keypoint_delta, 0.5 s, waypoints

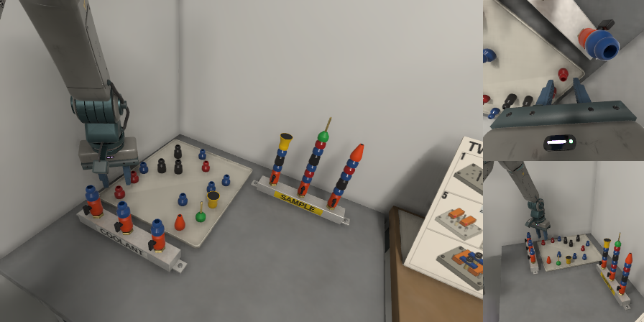R -245 456 474, -5 99 15, -94 0 -34, 38. Base. Camera 1335, 8 60 80, 99 -14 0

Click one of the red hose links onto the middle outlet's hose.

R500537500501500500501500500 B500500500
